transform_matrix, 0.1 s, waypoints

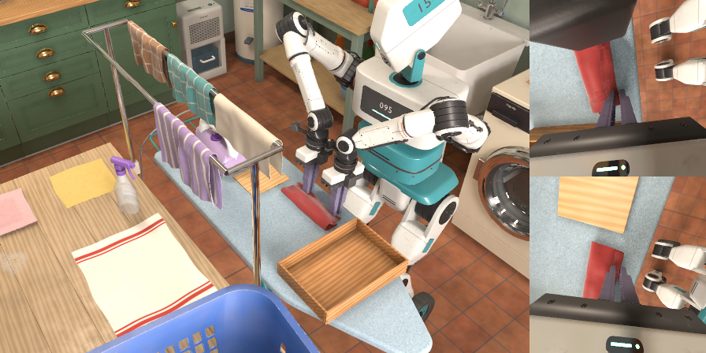R 388 -81 900, 11 -2 -99, -99 -4 -11, 11. L 397 50 899, 10 -1 -99, -99 10 -10, 11. Base. Camera 1356 843 2102, -49 -58 -66, -76 65 -1
right matrix: 0.037 -0.993 0.110 0.388 -0.999 -0.039 -0.017 -0.081 0.022 -0.109 -0.994 0.900; gripper: 0.011
left matrix: -0.101 -0.990 0.102 0.397 -0.995 0.101 -0.007 0.050 -0.003 -0.102 -0.995 0.899; gripper: 0.011
base: 0.000 0.000 0.000

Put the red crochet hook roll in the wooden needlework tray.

right matrix: 0.042 -0.996 0.074 0.379 -0.999 -0.042 -0.007 -0.081 0.010 -0.074 -0.997 0.900
left matrix: -0.101 -0.989 0.108 0.386 -0.995 0.102 -0.001 0.053 -0.010 -0.108 -0.994 0.899
